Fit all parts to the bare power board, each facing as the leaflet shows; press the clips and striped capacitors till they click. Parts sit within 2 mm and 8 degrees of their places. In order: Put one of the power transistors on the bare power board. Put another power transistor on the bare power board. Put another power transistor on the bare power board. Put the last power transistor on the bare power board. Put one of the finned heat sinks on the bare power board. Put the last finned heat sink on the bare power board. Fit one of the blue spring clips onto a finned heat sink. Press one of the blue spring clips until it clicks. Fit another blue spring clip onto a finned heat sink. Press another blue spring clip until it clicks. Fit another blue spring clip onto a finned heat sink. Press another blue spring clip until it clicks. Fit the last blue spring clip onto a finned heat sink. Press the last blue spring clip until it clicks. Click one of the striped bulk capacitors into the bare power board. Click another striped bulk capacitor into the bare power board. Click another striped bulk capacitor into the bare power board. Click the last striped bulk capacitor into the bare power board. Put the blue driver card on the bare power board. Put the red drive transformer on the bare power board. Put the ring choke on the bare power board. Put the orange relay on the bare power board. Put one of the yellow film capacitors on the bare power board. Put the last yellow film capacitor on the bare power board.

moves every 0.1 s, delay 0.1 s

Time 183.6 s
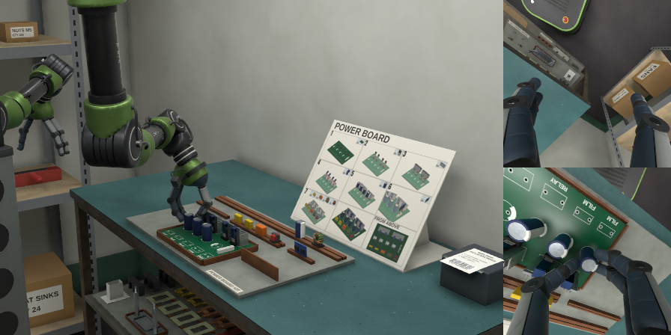C516 R458648652495600502406495534019t500481644i512519646m488517646e428579573 L347619714500600500406500535126t500575645i512426647m488426647e340579627

R500499499501500499500
Rm500503500
Rt500499501
R500498499t500498501i500501500m500503500
R500491499i500501501
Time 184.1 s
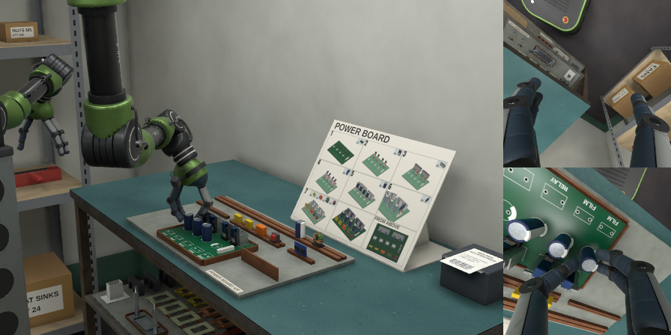C516 R458648652496600502406495534024t500479644i512520646m488520646e428579573 L347619714500600500406500535126t500575645i512426647m488426647e340579627

R501482499500501500500t500498501i500502501m500502501
R505471498500505500500
R512465496499511500500t500498500m500501500
R527467494499517500500t500499500i500501500
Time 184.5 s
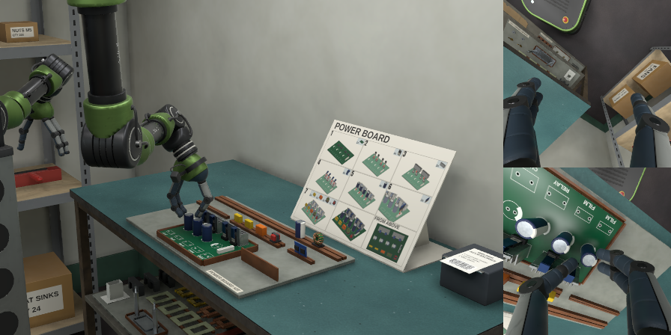C516 R458643652496600502406495535028t500477645i512522647m488523647e428579572 L347619714500600500406500535126t500575645i512426647m488426647e340579627

R542474492498523500500
R559485490498530500500
R572495488498536499500
R581501486498540499500
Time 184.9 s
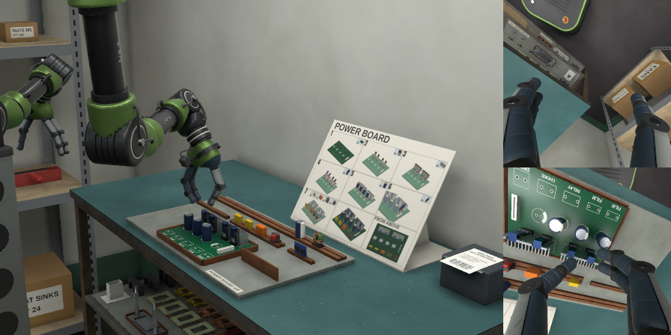C516 R469635650496600502416496555029t500476645i512523647m488523646e430579577 L347619714500600500406500535126t500575645i512426647m488426647e340579627

R585504485498542498500
R587506484498543498500
R586506484498542498500
R581506485498539498500
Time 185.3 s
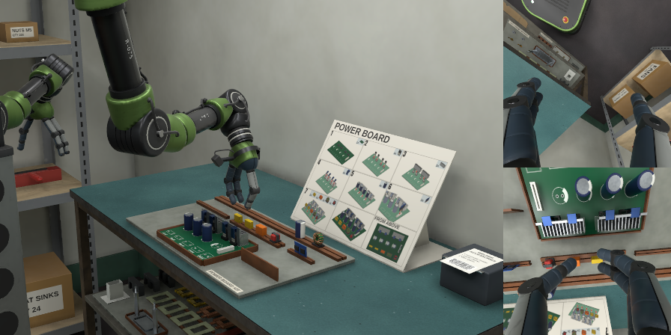C516 R495636647498600502448497585030t500476645i512523647m488523646e441576588 L347619714500600500406500535126t500575645i512426647m488426647e340579627

R574506486499534498500
R562506488499528499500
R549507490500521499500
R532509493500514499500
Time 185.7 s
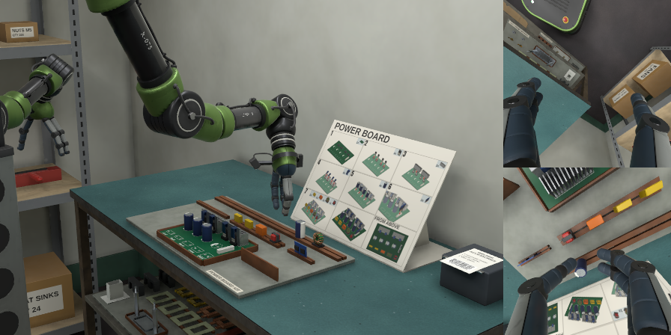C516 R519638643499600501485499599030t500476645i512523647m488523646e458568598 L347619714500600500406500535126t500575645i512426647m488426647e340579626

R518510495500508499500
R508508497
R503504499500502499500
hold
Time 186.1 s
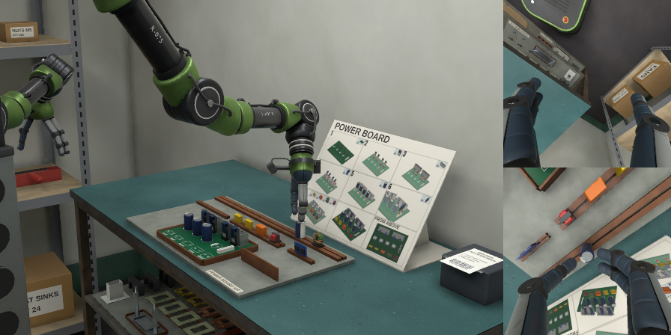C516 R528641641500600500497500600030t500476645i512523647m488523646e466563602 L347619714500600500406500535126t500575645i512426647m488426647e340579626

hold
hold
R499504499
R499508499500501500500
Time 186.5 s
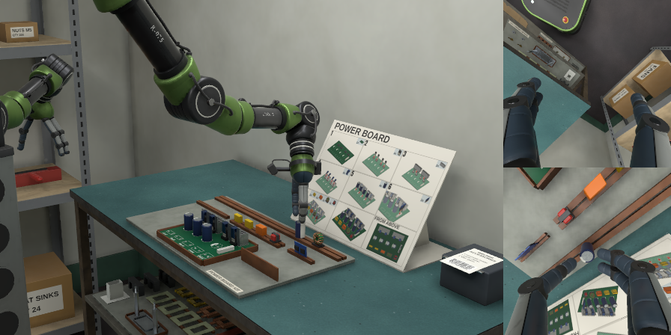C516 R528642641500600500498500600030t500476645i512523647m488523646e466562602 L347619714500600500406500535126t500575645i512426647m488426647e340579626

R498512499500502500500
R499512499
R499512499
R499510499
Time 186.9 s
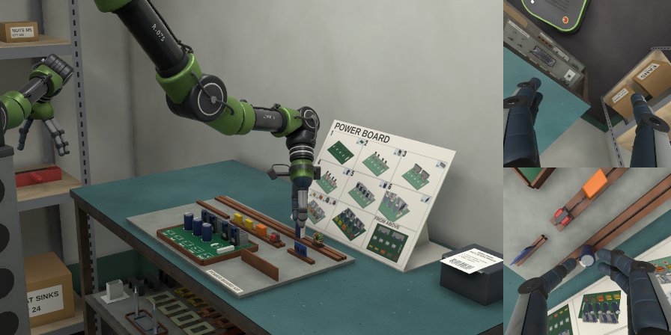C516 R528645641500600500500500600030t500476645i512523647m488523646e468561603 L347619714500600500406500535126t500575645i512426647m488426647e340579626

R499507499
R499503499
hold
Rt500504500i500496500m500496500
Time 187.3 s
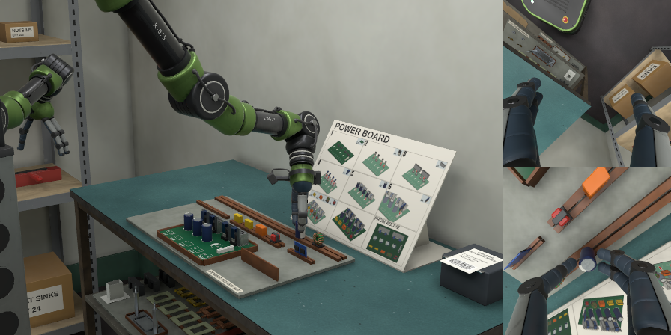C516 R528648641500600500500500600030t500476645i512523647m488523646e469560604 L347619714500600500406500535126t500575645i512426647m488426647e340579626

Rt500505500i500495500m500495500
Rt500505500i500495500
Rt500505500i500495500m500495500
Rt500505500i500495500m500495500
Rt500501500i500499500m500495500
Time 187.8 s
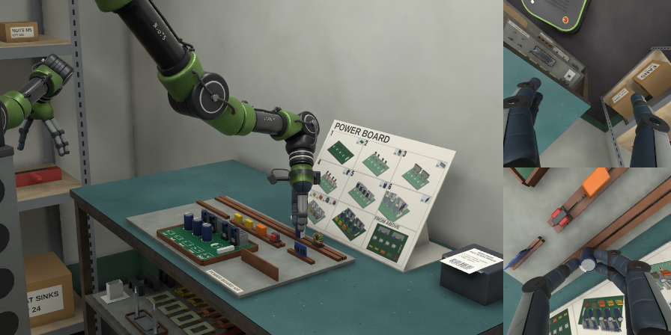C516 R528648641500600500500500600020t500481646i512518647m488518646e468560604 L347619714500600500406500535126t500575645i512426647m488426647e340579626

Rt500504499i500497499m500498499
Rt500512495i500490496m500492497
Rt500521490i500484493m500486494
Rt500522489i500482493m500484493
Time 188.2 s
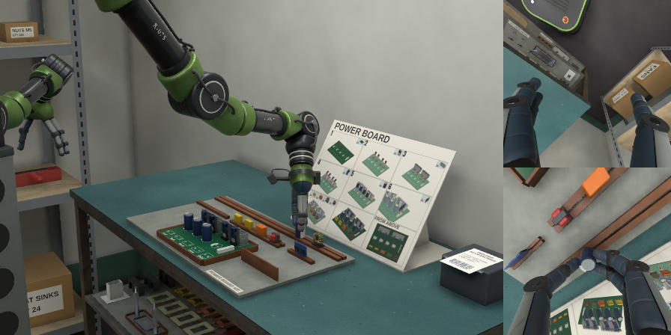C516 R528648641500600500500500600017t500482646i512517647m488516647e468560604 L347619714500600500406500535126t500575645i512426647m488426647e340579626

Ri500482493m500483493
Rt500520491
Rt500519491
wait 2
R499493499
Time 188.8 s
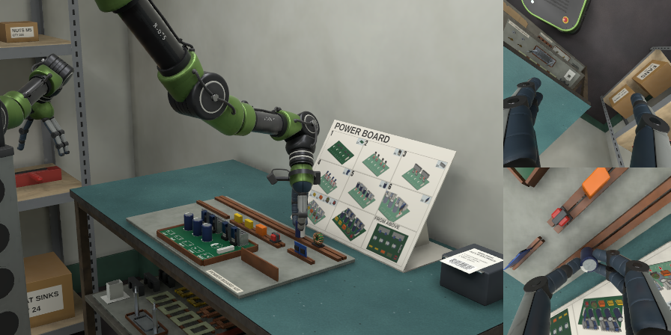C516 R528648641500600500500500600014t500485644i512517646m488516646e468560604 L347619714500600500406500535126t500575645i512426647m488426647e340579626

R499488499501501498500
R498487499505502494500
R495490497510504490500
R490491495516508484500
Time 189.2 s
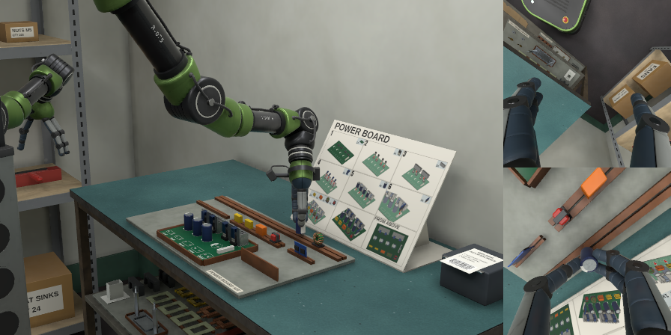C516 R528645641503600503501497600014t500485644i512517646m488516646e466562602 L347619714500600500406500535126t500575645i512426647m488426647e340579626

R483490492520513480500
R476488490524519478500
R471487489526524479500
R468487488527529482500
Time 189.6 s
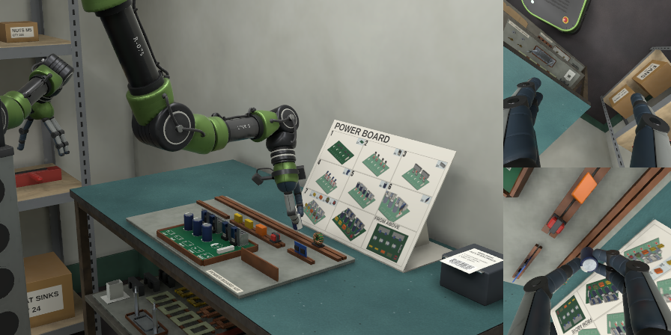C516 R524642639526594521512475596014t500485644i512517646m488516646e451573588 L347619714500600500406500535126t500575645i512426647m488426647e340579626

R467487488527532485500
R467488489527535489500
R467489489527536493500
R468490489526537496500
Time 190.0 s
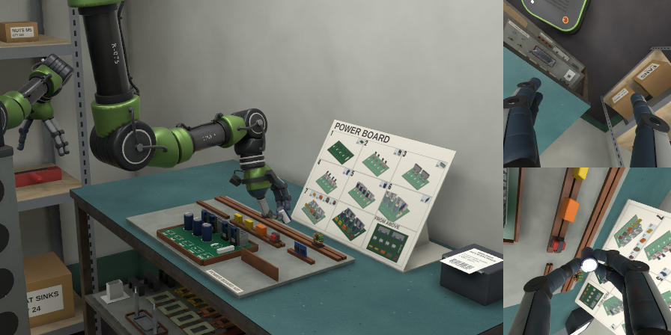C516 R514638636550580533536446576014t500485644i512517646m488516646e433579572 L347619714500600500406500535126t500575645i512426647m488426647e340579627

R468490490526537499500
R469490490525538502500
R470490490525538504500
R471490491524538507500t500518492i500481492
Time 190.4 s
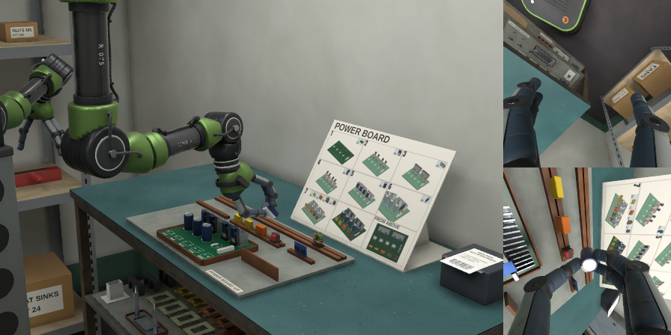C516 R505635633565570530559429538014t500485644i512517646m488516646e422579560 L347619714500600500406500535126t500575645i512426647m488426647e340579627

R472490491523538509500
R473490492522538511500
R473490491521538513500
R474490492521538515500
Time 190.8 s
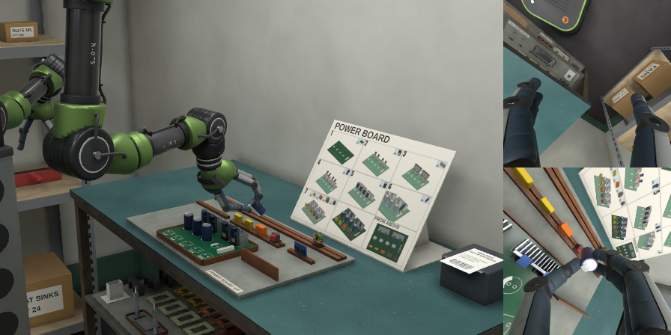C516 R496632631569570520572431492014t500485644i512517646m488516646e416578553 L347619714500600500406500535126t500575645i512426647m488426647e340579627

R474491492520537516500
R475492492519537518500
R475495491518537519500
R476498492517537521500
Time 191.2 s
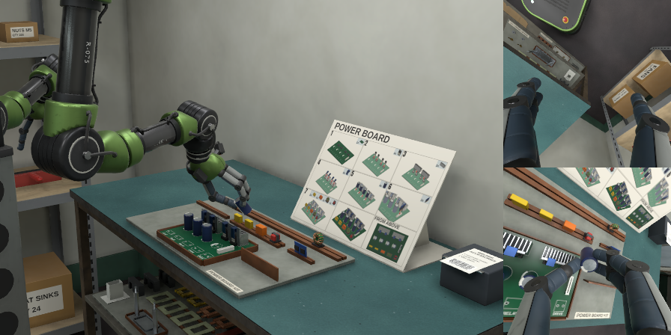C516 R488629628561579509571450450014t500485644i512517646m488516646e413577548 L347619714500600500406500535126t500575645i512426647m488426647e340579627

R476502492515537522500
R479507493513536524500
R481512493511536525500
R486517494510536525500m500482492
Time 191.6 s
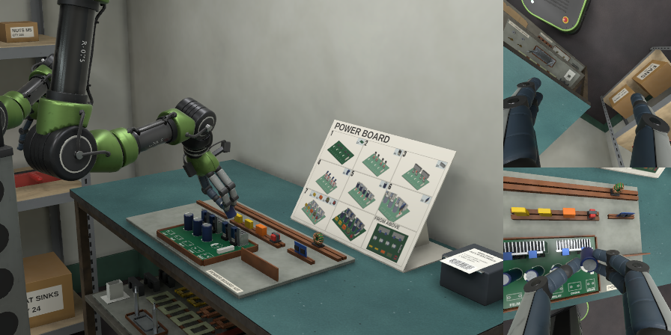C516 R481630626542591501552476418014t500485644i512517646m488516646e410576545 L347619714500600500406500535126t500575645i512426647m488426647e340579627

R490520496509535525500
R494521497507533523500
R497520498506529521500
R499517499504524518500
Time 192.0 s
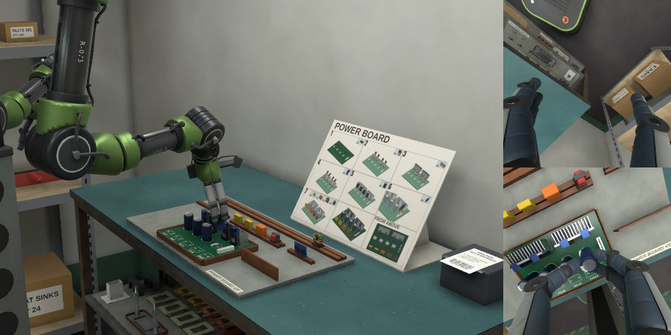C516 R477637624516599498522495403014t500485644i512516646m488515646e409576548 L347619714500600500406500535126t500575645i512426647m488426647e340579627

R500514499503519514500
R500513499502513509500
R500513499
R500510499501503502500
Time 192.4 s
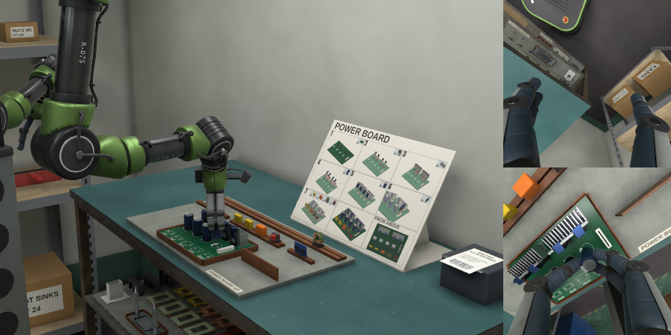C516 R476642624501600500502500400014t500485644i512516646m488515646e410577551 L347619714500600500406500535126t500575645i512426647m488426647e340579627

hold
hold
hold
hold
R499500499499500500500
